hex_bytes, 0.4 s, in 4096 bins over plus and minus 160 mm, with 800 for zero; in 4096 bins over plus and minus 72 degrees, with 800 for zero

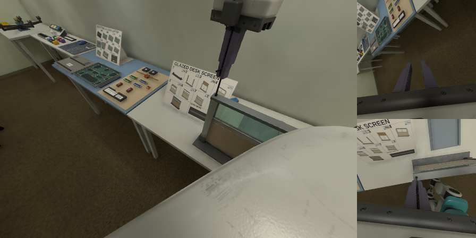R 134 187 338, 0 100 0, 57 0 -82, 4. L -506 226 73, -19 76 62, 54 61 -58, 27. Base. Head -28 50. Camera 585, 0 77 64, 100 0 0

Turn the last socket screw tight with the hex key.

8018058047FC8042CFFF9800800800800800800C9B800800800800800
